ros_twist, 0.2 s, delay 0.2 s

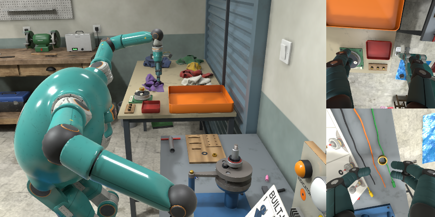R 423 -634 61, 0 0 -100, -97 26 0, 40, tips 0 -29 129, 12 28 130, -12 28 131. L 362 499 252, 1 -1 -100, 0 -100 1, 126, tips 0 75 145, 12 -74 147, -12 -74 147. Base. Camera 392 -1140 726, -1 92 -38, 100 0 -2

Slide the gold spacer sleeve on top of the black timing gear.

right_twist: {linear: {x: -0.017, y: 0.007, z: -0.090}, angular: {x: 0.00, y: 0.00, z: 0.00}}
right_gripper: {position: 0.040}
right_thumb: {thumb_x: 0.000, thumb_y: 0.000, thumb_z: 0.000}
right_index: {index_x: 0.000, index_y: -0.005, index_z: 0.001}
right_middle: {middle_x: 0.000, middle_y: -0.005, middle_z: 0.002}
left_twist: {linear: {x: 0.000, y: 0.000, z: 0.000}, angular: {x: 0.00, y: 0.00, z: 0.00}}
left_gripper: {position: 0.126}
left_thumb: {thumb_x: 0.000, thumb_y: 0.000, thumb_z: 0.000}
left_index: {index_x: 0.000, index_y: 0.000, index_z: 0.000}
left_middle: {middle_x: 0.000, middle_y: 0.000, middle_z: 0.000}
cmd_vel: {linear: {x: 0.000, y: 0.000}, angular: {z: 0.00}}
